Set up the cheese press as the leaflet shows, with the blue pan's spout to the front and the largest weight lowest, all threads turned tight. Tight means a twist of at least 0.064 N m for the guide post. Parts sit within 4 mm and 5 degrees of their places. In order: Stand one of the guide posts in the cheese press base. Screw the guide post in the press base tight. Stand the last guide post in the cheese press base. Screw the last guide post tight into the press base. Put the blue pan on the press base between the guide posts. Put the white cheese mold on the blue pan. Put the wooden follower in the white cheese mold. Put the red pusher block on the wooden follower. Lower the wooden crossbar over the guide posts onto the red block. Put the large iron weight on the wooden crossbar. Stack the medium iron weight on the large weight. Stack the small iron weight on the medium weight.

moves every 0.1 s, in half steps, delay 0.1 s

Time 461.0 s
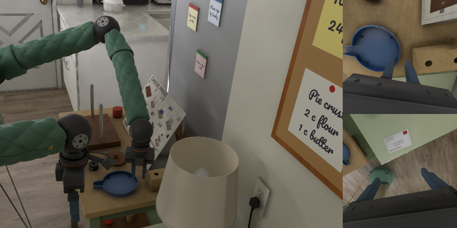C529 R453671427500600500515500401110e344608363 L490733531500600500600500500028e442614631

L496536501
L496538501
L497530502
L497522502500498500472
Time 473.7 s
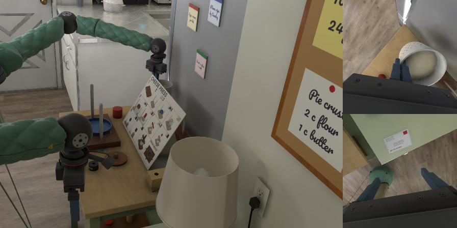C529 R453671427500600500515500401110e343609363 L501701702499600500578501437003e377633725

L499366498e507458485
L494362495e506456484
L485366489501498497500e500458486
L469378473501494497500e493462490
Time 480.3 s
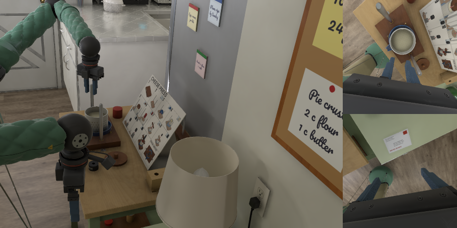C529 R454672427500600500515500401110e344608363 L433684613500600500588500452044e371614721

L574492400498544501500e624466415
L573508401497544499500e620480413
L572526404499544498500e618498414
L568544412499540498500e612516416
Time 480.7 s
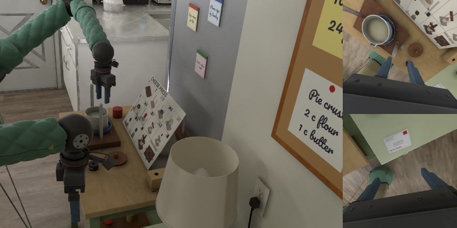C529 R454672427500600500515500401110e344608363 L449685591500600500568501427044e395609704

L561566419499536498500e604530421
L551588433499530498500e593544431
L538608449499524498500e581554444
L524616471499516498500e563560461
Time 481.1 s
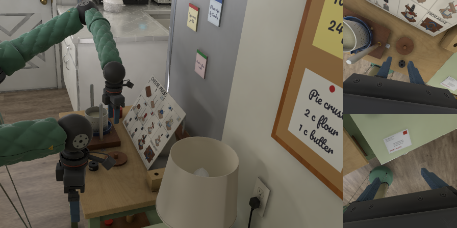C529 R454672427500600500515500401110e344608363 L461702576499600500550501413044e414616690

L513620484499510498500e553564471
L505604494e540560480
L499584498e530550484
L498558501e520538491
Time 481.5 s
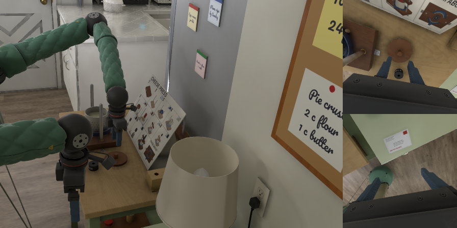C529 R454671427500600500515500401110e344608363 L463725574500600500546500411044e422627686

L497536502e514524493
L497514502
hold
hold
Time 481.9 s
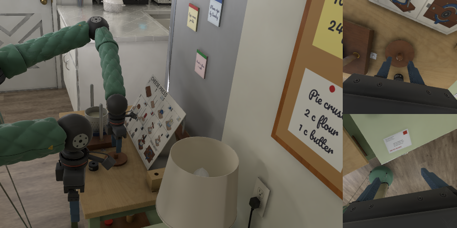C529 R453671427500600500515500401110e344608363 L463730574500600500546500411044e423630685

L499498503
hold
L498500501
L497510502
L497526502
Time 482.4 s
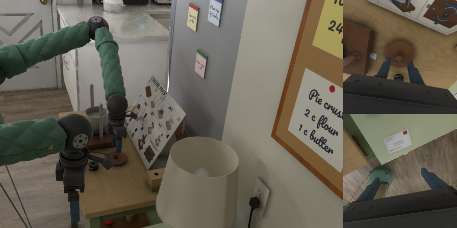C529 R454671427500600500515500401110e344608363 L463730574500600500546500411044e424630685

L498538501
L498540501
L498536501
L497526502500500500460
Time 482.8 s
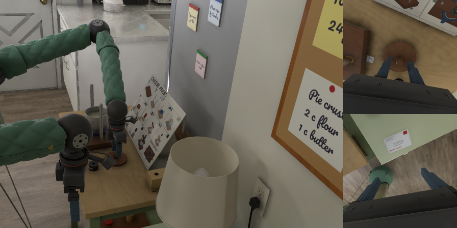C529 R454671427500600500515500401110e344608363 L463738574500600500546500411044e426635684

L498512501500500500460
L497502502500500500460
L497498502500500500464
hold
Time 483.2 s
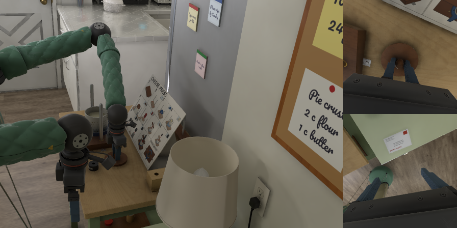C529 R453671427500600500515500401110e344608363 L463741574500600500546500411019e426637684

L498498501
L498496501
L498474501e499484496
L498446501
L498408501
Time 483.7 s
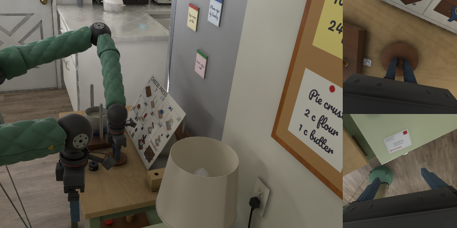C529 R454672427500600500515500401110e344608363 L463738574500600500546500411018e425633684

L496384501e478448508
L495370503e475440505
L496368508e470442509
L491370518e463446516
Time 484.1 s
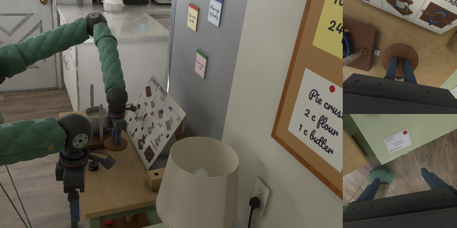C529 R453671427500600500515500401110e344608363 L463714574500600500546500411018e418620687

L483376529e457452525
L471380546e444458539
L461394563e433468551
L450414583e422484566
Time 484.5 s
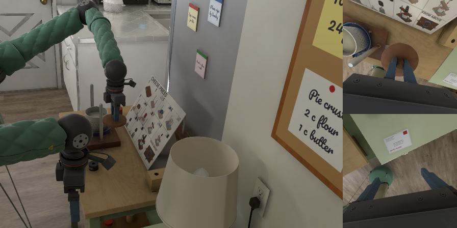C529 R454672427500600500515500401110e344608363 L459689581500600500546500411018e405611697

L444434599e411500576
L438460608500502500500e406516579
L437482609e403530581
L437510609e404544579
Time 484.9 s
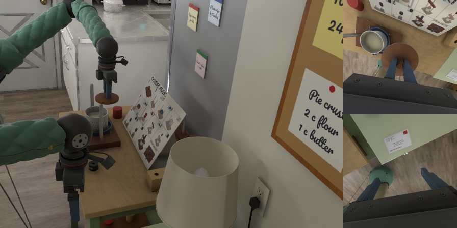C529 R453671427500600500515500401110e344608363 L447677601500600500545499411018e383613714

L438536608e406560575
L450570586e430566558
L462596565e453570545
L477604538e483556524
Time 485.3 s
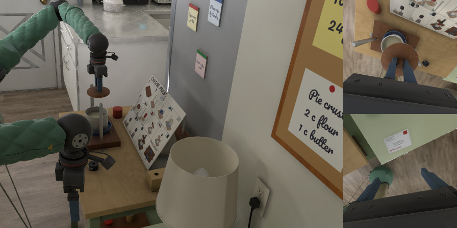C529 R453671427500600500515500401110e344608363 L435687621500600500545500411018e366626728

L489592520e501542512
L494574509e511530502
L495550503
L496524501
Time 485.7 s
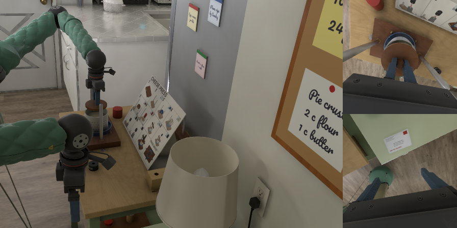C529 R454672427500600500515500401110e344608363 L434706625500600500545500411018e365633730

hold
L498498501
L498498501
hold
L499504503
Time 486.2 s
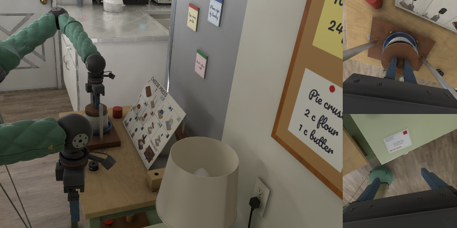C529 R453671427500600500515500401110e344608363 L433708625500600500545500411018e366634730

L501510502
L499516503
L498516501
L498516501
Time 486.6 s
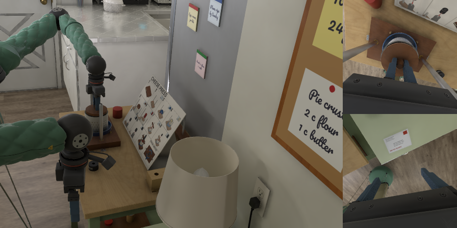C529 R454671427500600500515500401110e344608363 L434711625500600500545500411018e367635730

L498516501
L497516502
L497516502
L497516502
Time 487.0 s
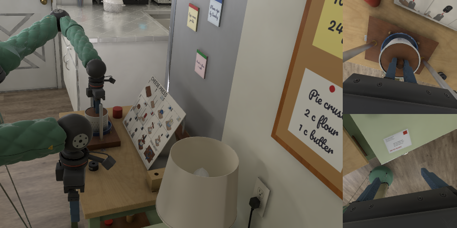C529 R454671427500600500515500401110e344608363 L434714625500600500545500411018e367637730

L498516501
L498508501
L498502501
Le507492495
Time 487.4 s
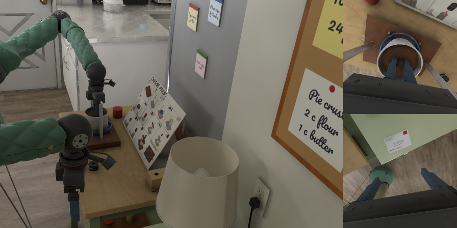C529 R454671427500600500515500401110e344608363 L434718625500600500545500411018e368638730

hold
hold
L497498502500500500520
hold
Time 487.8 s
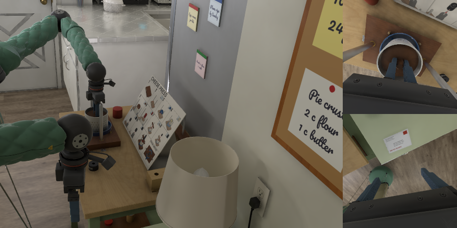C529 R453671427500600500515500401110e344608363 L434718625500600500545500411018e368637730

L498498501
hold
L498496501
L498478501
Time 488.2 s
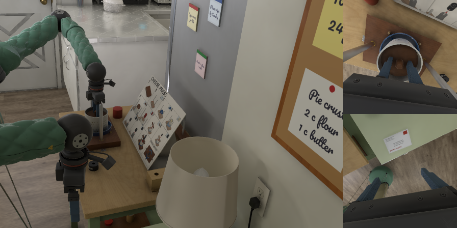C529 R454671427500600500515500401110e344608363 L434717625500600500545500411038e368637730

L497454502
L500426510500502500500
L506408523500504500537e475472503
L521424551500512500500
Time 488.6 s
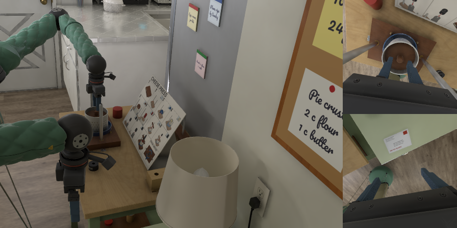C529 R454671427500600500515500401110e344608363 L435704627500600500544500410038e364633730

L535460583500522500500
L543496604500526500500
L545520607500528500500e460532520
L543536601500526500500e471530515
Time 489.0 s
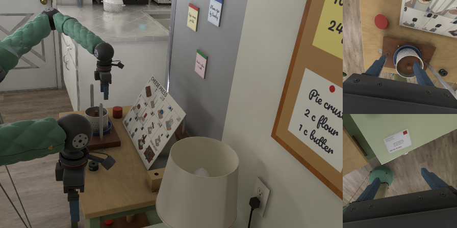C529 R453671427500600500515500401110e344608363 L443701646500600500527500404075e353638735

L543544597502526499500e479530512
L538556590502524499500e484528509
L533564579502520499500
L525570561502516499500
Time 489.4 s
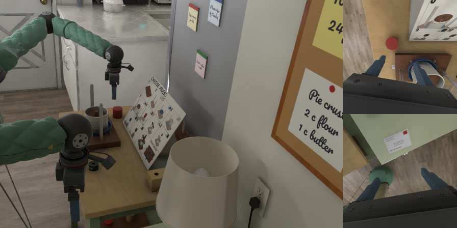C529 R453672427500600500515500401110e344609363 L451712665500600500510500401075e348644737

L517568542502510499500
L508556522500506500500
L501538509
L498520501
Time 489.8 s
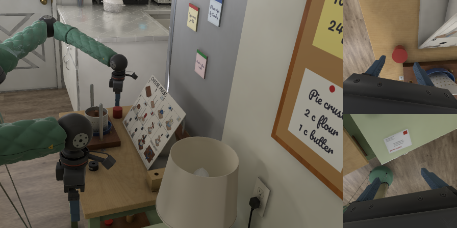C529 R454671427500600500515500401110e344609363 L454725671499600500505500400075e349649738

L498506501
hold
hold
L497516499e511494498
L497534499e517500496
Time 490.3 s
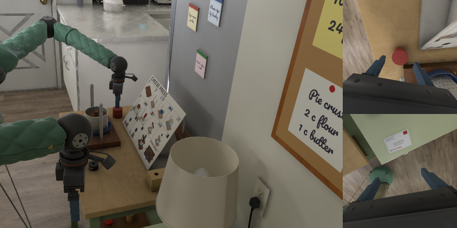C529 R453671427500600500515500401110e344609363 L454726671500600500505500400075e349649738

L497546499
L499548498
L497540499
L497530499500500500460
